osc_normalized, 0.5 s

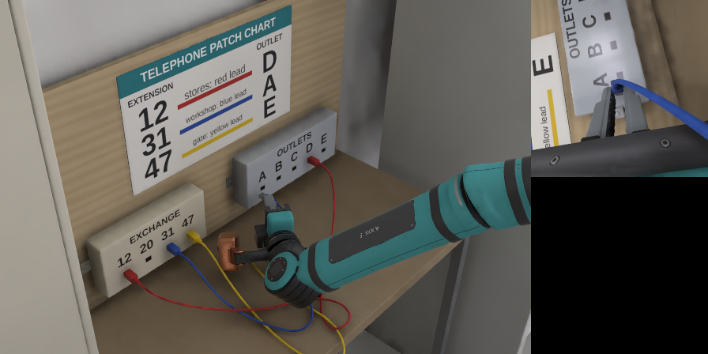R 736 268 86, 92 -39 -1, 0 2 -100, 12. Camera -180 904 955, 67 -46 -58, -57 -82 0

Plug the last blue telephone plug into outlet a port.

[0.001, -0.009, -0.004, -0.012, 0.003, 0.000, 1.00]
